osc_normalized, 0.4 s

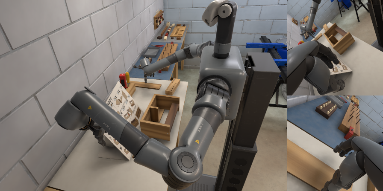R 561 -558 81, 7 -2 -100, -5 -100 2, 93, tips 17 -8 123, 29 101 125, 6 101 124, -17 101 122. L 452 365 342, 0 -1 -100, 18 98 -1, 40, tips 17 -19 123, 26 -75 125, 6 -75 125, -15 -75 121. Base. Camera 123 815 892, 28 -78 -57, -96 -28 -8

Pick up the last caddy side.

[-0.002, -0.012, -0.108, -0.001, 0.011, -0.034, -0.93, 0.000, 0.000, 0.000, 0.000, 0.000, 0.000, 0.000, 0.000, 0.000, 0.000, 0.000, 0.000, 0.000, 0.000, 0.000, 0.000, 0.000, 0.000, 0.15, 0.000, 0.000, 0.000, 0.000, 0.000, 0.000, 0.000, 0.000, 0.000, 0.000, 0.000, 0.000, 0.000, 0.000, 0.000]
